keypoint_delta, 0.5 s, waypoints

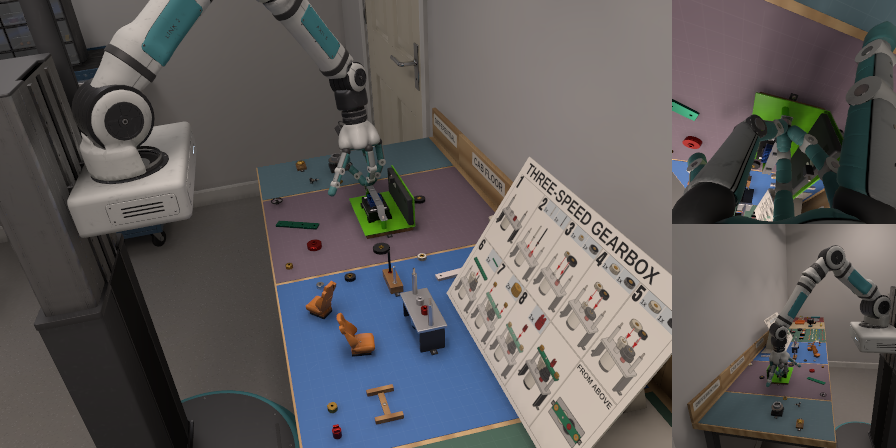R 5 646 1265, 8 98 -17, 89 -15 -43, 3, tips 0 -6 144, 110 -35 132, 7 10 146, -6 8 145, -110 -36 132. Base. Camera 709, -6 52 85, 99 11 0

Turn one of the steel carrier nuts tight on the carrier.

R502505500522499508481500491t500513492i491502507m493491493r508490493l510503508 B500500500
